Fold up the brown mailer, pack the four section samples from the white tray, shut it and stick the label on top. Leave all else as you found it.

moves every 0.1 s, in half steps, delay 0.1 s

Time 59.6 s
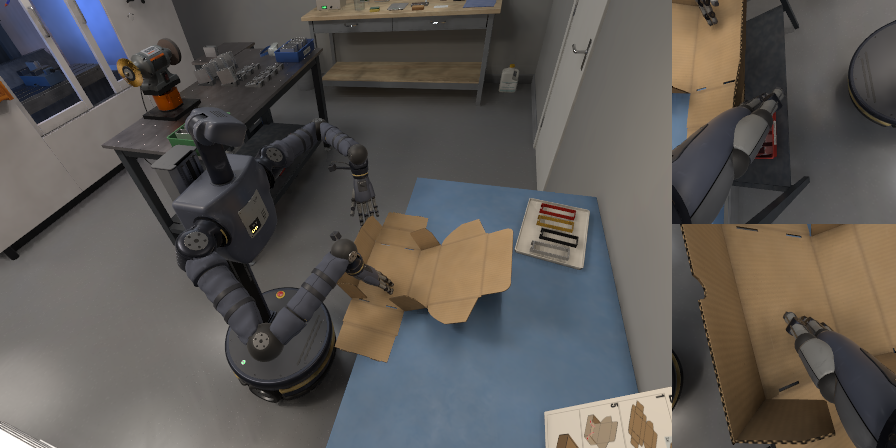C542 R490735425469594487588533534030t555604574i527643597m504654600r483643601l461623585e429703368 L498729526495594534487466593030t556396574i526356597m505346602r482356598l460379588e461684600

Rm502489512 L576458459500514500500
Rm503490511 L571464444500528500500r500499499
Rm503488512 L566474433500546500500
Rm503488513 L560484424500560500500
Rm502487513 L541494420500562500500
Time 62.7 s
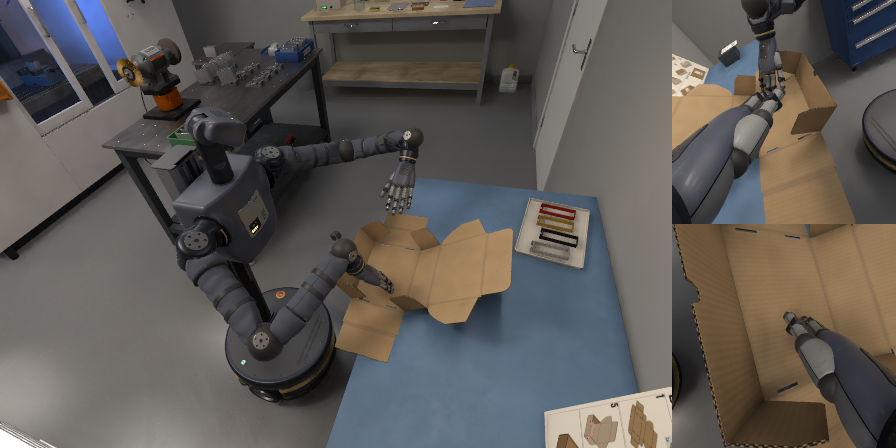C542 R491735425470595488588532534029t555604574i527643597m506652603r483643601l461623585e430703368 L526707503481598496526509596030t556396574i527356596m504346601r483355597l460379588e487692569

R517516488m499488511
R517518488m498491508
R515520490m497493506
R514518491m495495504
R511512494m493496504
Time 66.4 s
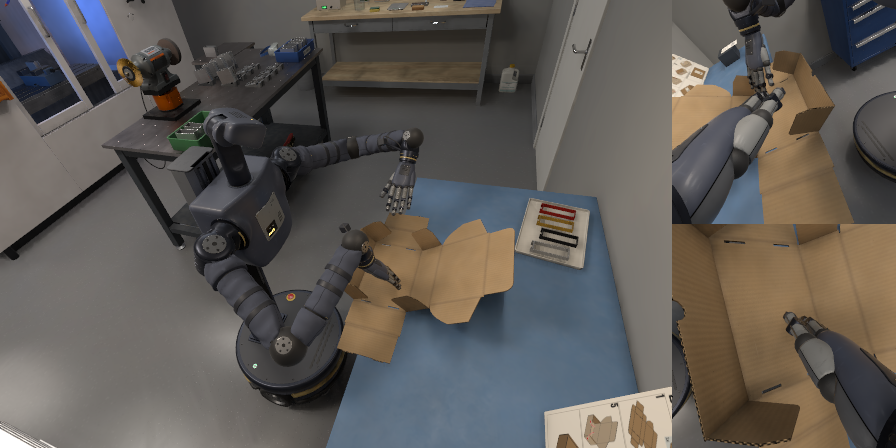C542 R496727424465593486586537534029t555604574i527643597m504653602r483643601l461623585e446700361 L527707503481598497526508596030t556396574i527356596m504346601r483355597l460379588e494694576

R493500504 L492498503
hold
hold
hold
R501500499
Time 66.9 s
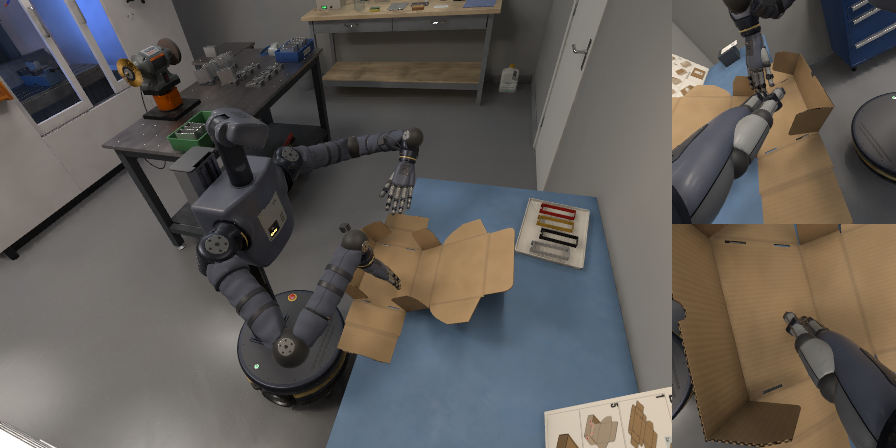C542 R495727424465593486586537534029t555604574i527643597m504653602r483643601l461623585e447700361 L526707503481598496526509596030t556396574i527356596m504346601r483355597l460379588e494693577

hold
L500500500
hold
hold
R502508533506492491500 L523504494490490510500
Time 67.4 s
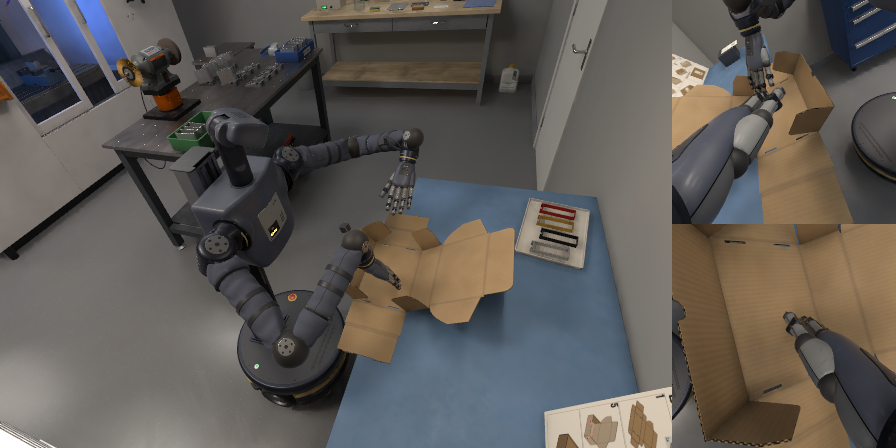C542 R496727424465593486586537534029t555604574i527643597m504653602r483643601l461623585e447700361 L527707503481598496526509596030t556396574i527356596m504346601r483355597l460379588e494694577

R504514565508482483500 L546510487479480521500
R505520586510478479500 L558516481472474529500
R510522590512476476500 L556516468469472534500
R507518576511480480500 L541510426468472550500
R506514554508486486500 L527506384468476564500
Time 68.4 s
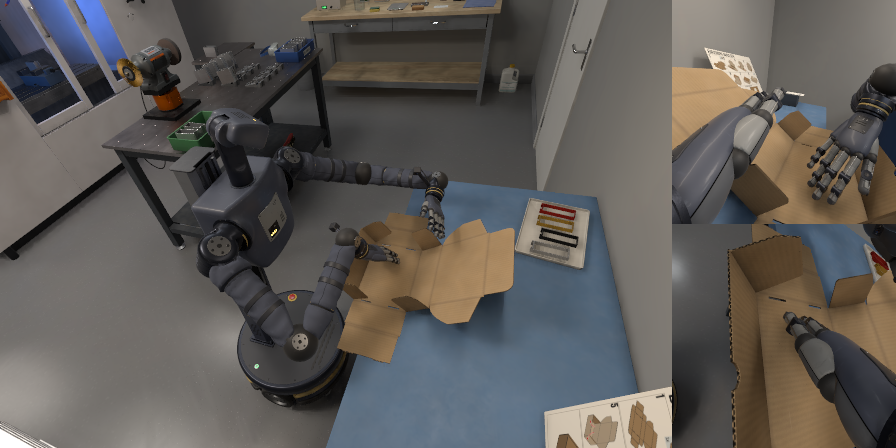C542 R499738448489599492582514556029t555604574i527643597m504653602r483643601l461623585e450710370 L540715468433553449470543585030t556396574i527356596m504346601r483355597l460379588e500711554

R486540492 L483550503
R489530492m500498502r500502498 L477532506498500490500
Rm501495506r500500499 L473520510500500480500
Rm500494507 L468518516498502473500
Rm500493509r499496503 L461522517498502470500l499498497
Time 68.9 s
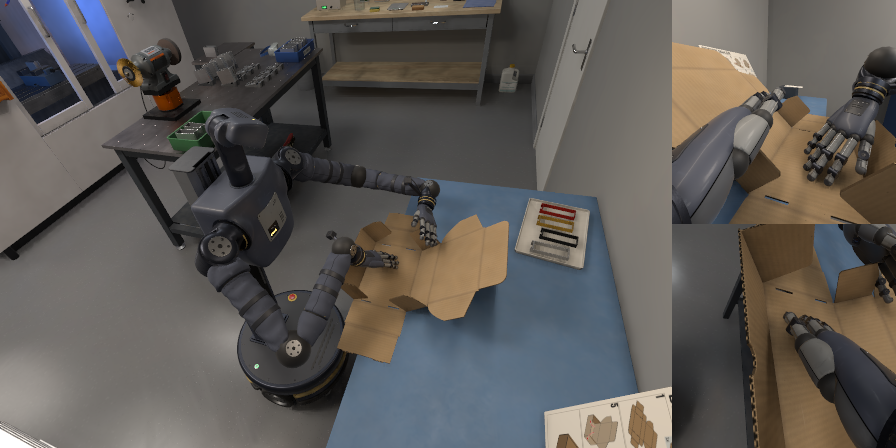C542 R498743448493600494582509556033t555604574i527645595m504658595r483646596l461623585e445714368 L533725470441561448476549584030t556396574i527356596m504346601r483355597l461378587e494717559

Rm500492510r499496504 L451522519498502476500
R497514497i500498502m501491511r499499500 L444520521500502483500
Ri500498503m501490511r499499499 L449522518500502489500e464500546
Rm501492510r500495503 L459522513498502493500l498500498
Ri500498502m501491510r500499498 L470522510500502494500l498500497
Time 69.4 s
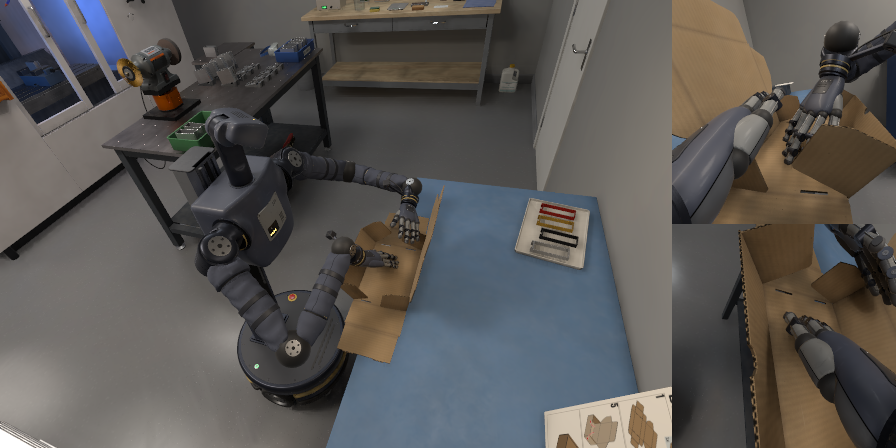C542 R498742448494600494582508556032t555604574i527644596m504658596r482646597l461623585e445714368 L521729475454571447487554583030t556396574i527356596m504346601r483355597l461377586e484718571

Ri500499501r500498500 L480520506501502496500
Rm501489512r500501497 L490514502501502496500
Ri500498502m501490512r499504494 L499508499503502494500l499498496
Rm501489513r499500500 Ll500499500
Rr500501500 L501502499l500500501
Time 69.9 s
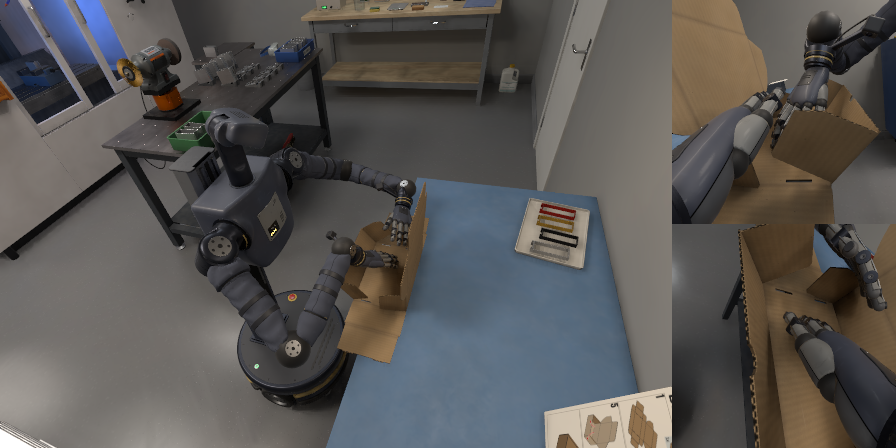C542 R498743448493600495582509556032t555604574i527644596m504658596r481647592l461623585e445714368 L518732476457574448492554584030t556396574i527356596m504346601r483355597l459376581e482719573

Ri500497503m501487515r500501501 Ll501502503
Rm502486516r501500502
R497512497m502485517r501498504 Ll501501502
R500506500i500497503m502484517 Ll500501502
R503498503i500497504m501482518 Ll500501502
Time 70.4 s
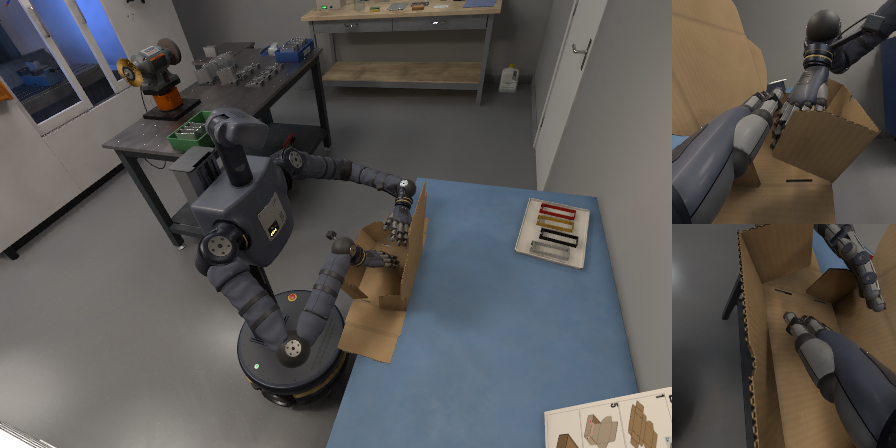C542 R498742448493600495582509556030t555604574i527642598m504656599r482646597l461623585e445714368 L518732476457574448492554584030t556396574i527356596m504346601r483355597l460377583e482719573

R506490503i500498502m501482517
R506482503i500502499 Ll499500500
R501476501i500503497 Ll499500501
R496470493m501490509
R480460461499498504500m500493505 Ll500502502
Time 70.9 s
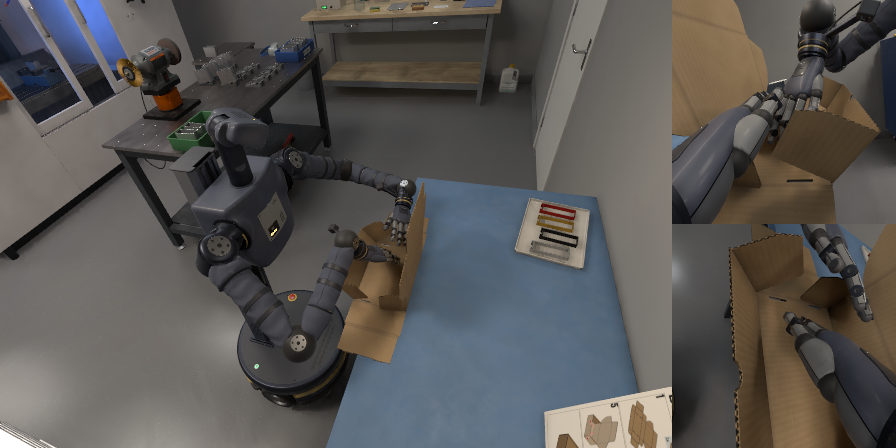C542 R499736448490599493582512556022t555604574i527642599m505639615r482645597l461623585e449710369 L518732476457574448492554584030t556396574i527356596m504346601r483355597l460375583e482719573

R461448426499496504500i500499500m499509492
R448442405499494501500m499514487 Ll500503503
R446444400500490497500i500499500 Ll499502503
R462466418503482486500i500504495m500507493 Ll499502503
R487490442505474472500 Ll499502502
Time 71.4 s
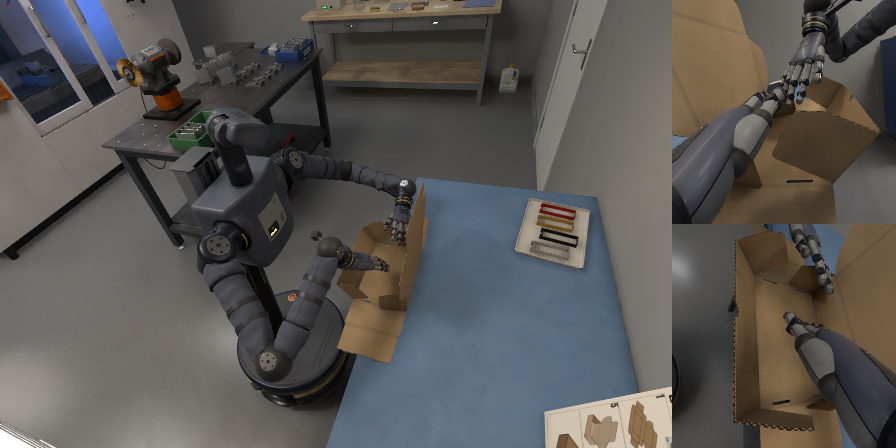C542 R488723427493599492578511561026t555604574i526638603m505651604r483645597l461623585e436704355 L518732476457574448492554584030t556396574i527356596m504346601r483355597l461377585e482719573

R506500456511462452500 Ll499501501
R517500466515456436500
R518494476515458433500
R517490486515460436500
R517492491515466445500i500499500
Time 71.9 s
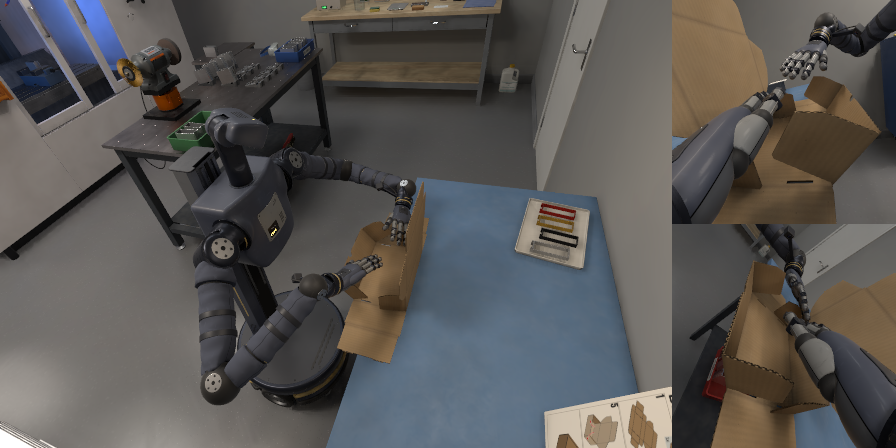C542 R492721418547587512540466585028t555604574i526641601m505653602r483645597l461623585e401704343 L518732476458574448492554584030t556396574i527356596m504346601r483355597l460377585e482718573

R511494494512476456500i501503496
R504512499507484470500
R497538503e479510502
R508548500504498501500
R532532492507500510500i500503496
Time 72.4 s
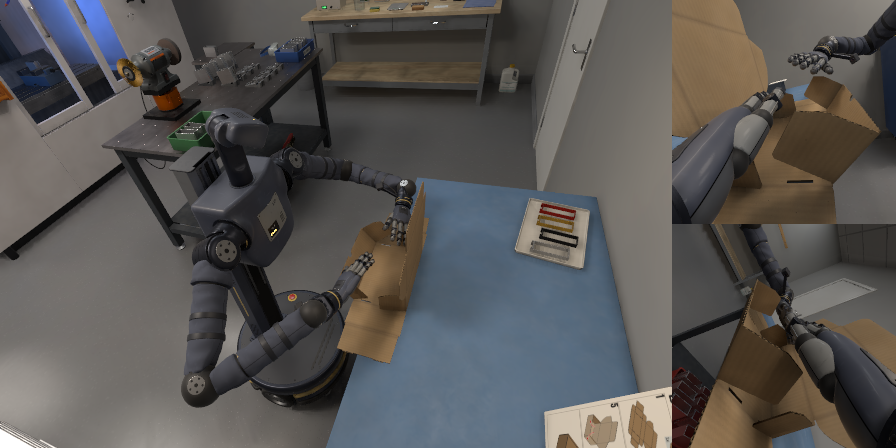C542 R494726418563574525520454586028t555604574i527641601m505653602r483645597l461623585e394706343 L518732476458574448492554584030t556396574i527356596m504346601r483355597l460377585e482719573

R549522489507500515500i500499500
R552522487509500517500t501500500i500503496 Ll500501501
R547526489509500517500
R541528492507500515500
R530524495506500511500t502499501 L501506499499500499500l499500500
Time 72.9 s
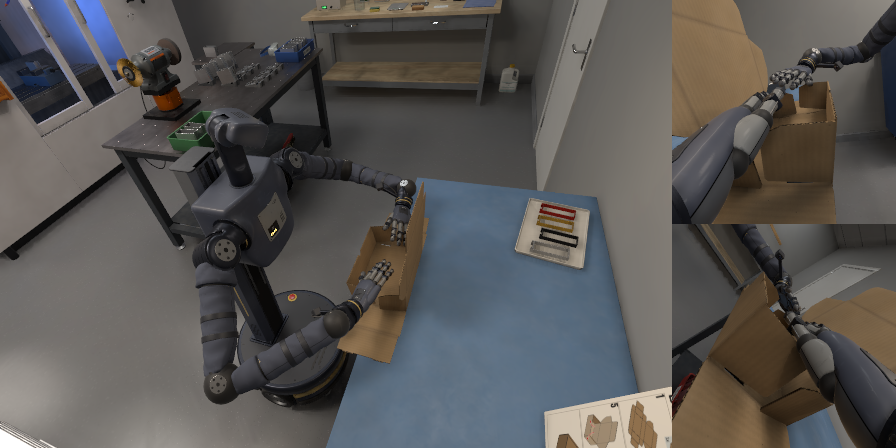C542 R506732416551580532528450582027t555605574i526641601m505653602r483645597l461623585e406713348 L518732476458574448492554584030t556396574i527356596m504346601r483355597l460377585e482719573

Ri500499500 L501510499498500493500
R503506500t502498501i500503496 L503514497498500484500
L507518496497500477500l499501501
Rt502499500 L508520494495500479500
Rt502499500 L507516496497500483500
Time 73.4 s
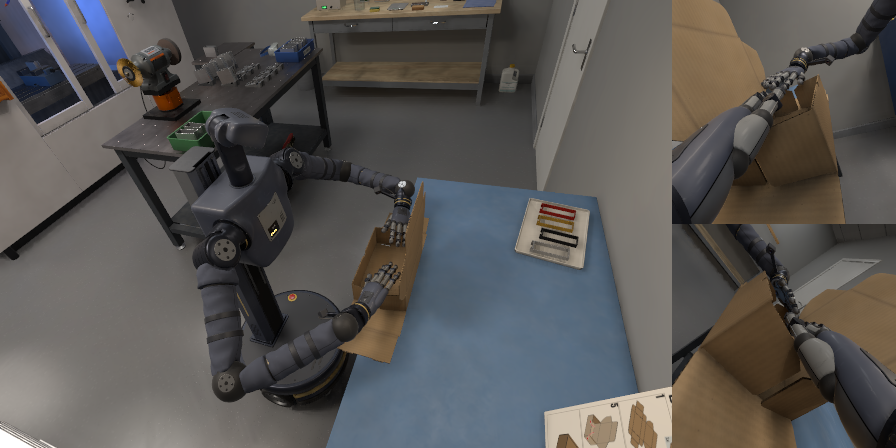C542 R508733415549581533529449581028t554604575i526641601m505653602r483645597l461623585e408714349 L520735475470578446501557582030t556396574i527356596m504346601r483355597l460377585e481720573

R497492500t501500500 L506512497498500487500
R499468499i500499500 L503510497
R484464490506506500500t502500500i501503496 L500508500
R454488472514514503500t501500500 L500508500l500501502
R434506461518518504500e405468477
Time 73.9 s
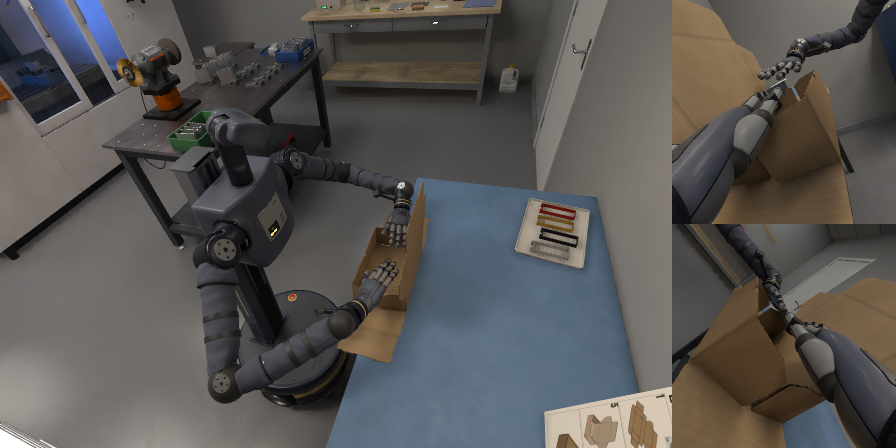C542 R505728414550580534532447579028t556604574i526640602m505653602r483645597l461623585e406712347 L521736475475579445505558581030t556396574i527356596m504346601r483355597l460377585e480721573

R433510460520518505500t501500500i500503496e405460480
R439510463518516507500i500499500 Lt499500501l500503503
R442510465518516507500i500503496 Ll500504504
R442510468517516505500
R447508471517514505500t498501500 Lt501501500l500501501
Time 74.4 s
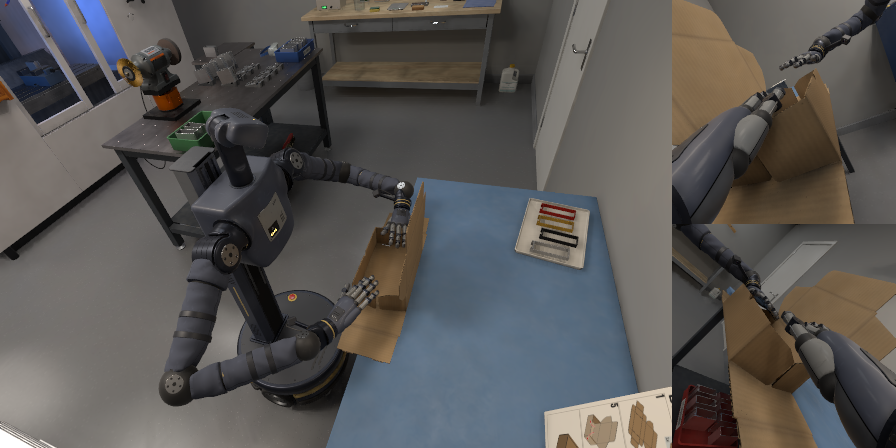C542 R486730403552575540548436560029t557603574i526640601m505653602r483645597l461623585e376701343 L521736475476580444505558581030t556396575i527356596m504346601r483355597l460379587e480721573

R454506475516512504500
R459506477513512504500i500499500 Lt500501500l500500499
R459506477513512504500t501500500 Lt499500500
R466504481511510503500i500503496 Lt500500501
R483502489 Lt500500501l499501501
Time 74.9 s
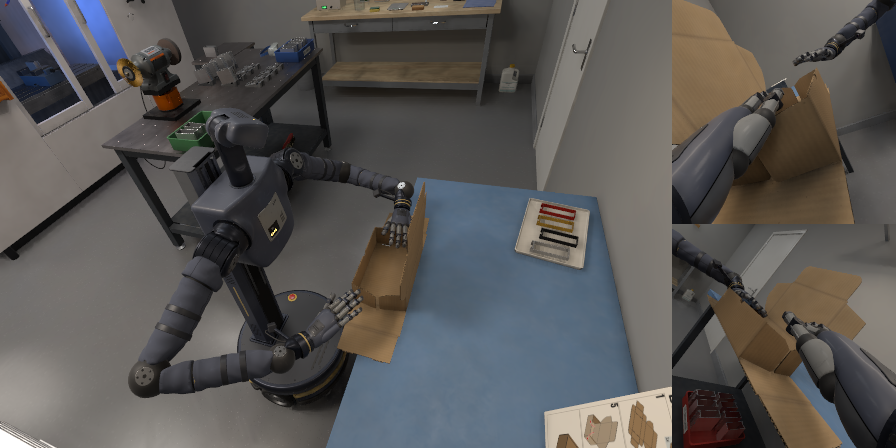C542 R475731397555572543555431546027t557604574i526638604m505653602r483645597l461623585e363698347 L521736475475580445505558581030t554396574i527356596m504346601r483355597l460378585e480721573

Ll499500501
Rt498500500 Lt501501500
Lt502501500
Ll500501501
Lt501500501
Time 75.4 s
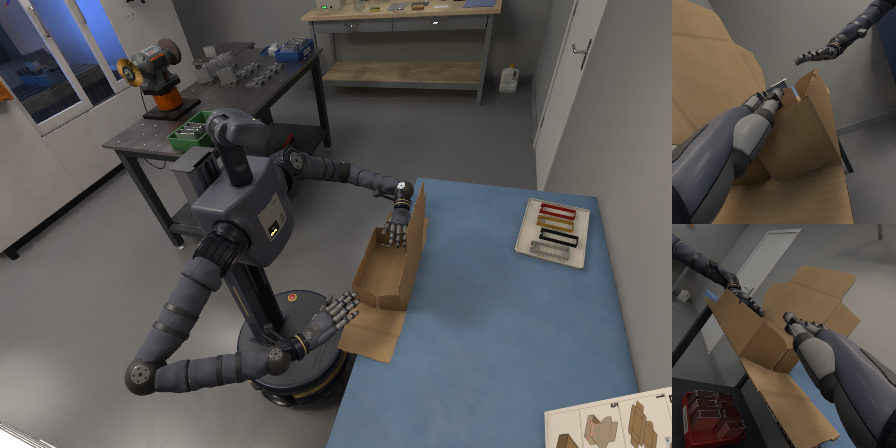C542 R473731396555572543556430545028t555604574i526640601m505653602r483645597l461623585e360698349 L521736475475580445505558581030t555396574i527356596m504346601r483355597l460377585e480721573

R503502500
Rt500501500 Lt501501501l500501501
Ll500501502
Lt498499500
Lt499500500
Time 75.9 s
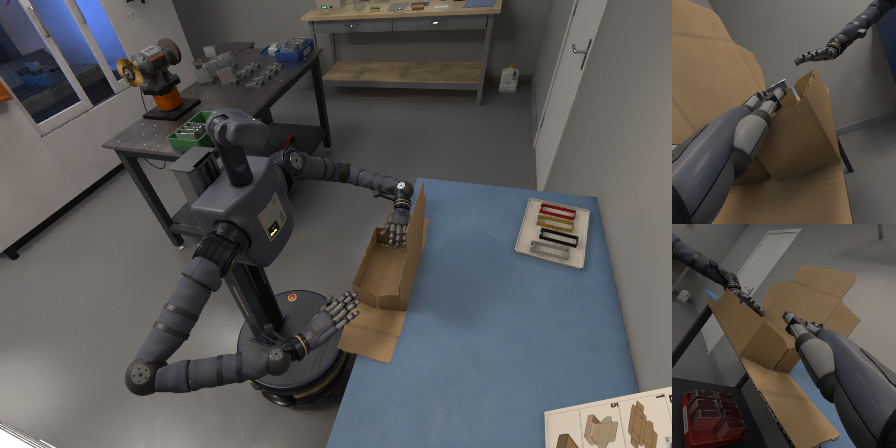C542 R474731396555572543556430545028t555604574i526641601m505653602r483645597l461623585e360698349 L521736475475580445505558581031t556396575i527356596m504346601r483355597l460376584e480721573

Rt501499500 Ll499501502
R494504492500500503500e492504506 Ll499501501
R471516461497500506500t500499500e461516526 Lt501500500l499501501
R445532430493502507500e437532550 Lt500499500l499502502
R429544409493504510500e432544565
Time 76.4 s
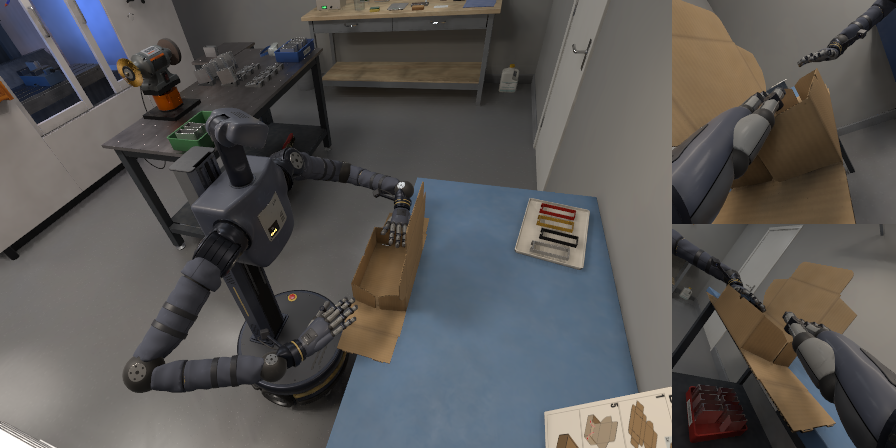C542 R467735388553574541558433546029t555603574i526641601m505653602r483645597l461623585e352702354 L521736475476580444506558581030t557396574i527356596m504346601r483355597l460376585e480721573

R425550402492504511500t499501500e444542563 Lt499500500l500502502
R435556412492504511500 Ll500501501
R451562430492502511500
R472572451494502509500t501500500 Lt499500501
R491580469496502507500t501500500e514516497
